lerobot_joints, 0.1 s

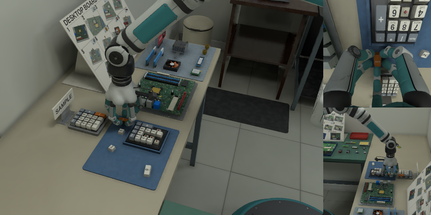R joints -18 67 69 0 44 -30, 682 200 31, 0 0 -100, 68 74 0, 28, tips 0 -22 146, 22 -7 146, 11 16 145, -14 20 146, -19 -6 145. Torso joints 778. Camera 206 845 749, 36 -68 -64, -87 -49 3
{"j1.pos": -17.8, "j2.pos": 67.1, "j3.pos": 68.7, "j4.pos": -0.1, "j5.pos": 44.1, "j6.pos": -29.6, "grip.pos": 18, "thumb_x.pos": 0.0, "thumb_y.pos": -22.5, "thumb_z.pos": 146.3, "index_x.pos": 21.6, "index_y.pos": -6.7, "index_z.pos": 145.9, "middle_x.pos": 11.4, "middle_y.pos": 15.5, "middle_z.pos": 145.1, "ring_x.pos": -14.5, "ring_y.pos": 19.8, "ring_z.pos": 146.3, "little_x.pos": -18.9, "little_y.pos": -6.2, "little_z.pos": 145.2, "t1.pos": 778.3}

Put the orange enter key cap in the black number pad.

{"j1.pos": -17.9, "j2.pos": 62.7, "j3.pos": 73.0, "j4.pos": -0.1, "j5.pos": 44.2, "j6.pos": -29.0, "grip.pos": 16, "thumb_x.pos": 0.0, "thumb_y.pos": -21.1, "thumb_z.pos": 145.6, "index_x.pos": 18.8, "index_y.pos": -6.7, "index_z.pos": 144.9, "middle_x.pos": 11.1, "middle_y.pos": 15.3, "middle_z.pos": 144.9, "ring_x.pos": -13.1, "ring_y.pos": 17.8, "ring_z.pos": 145.1, "little_x.pos": -19.2, "little_y.pos": -6.6, "little_z.pos": 144.5, "t1.pos": 778.4}
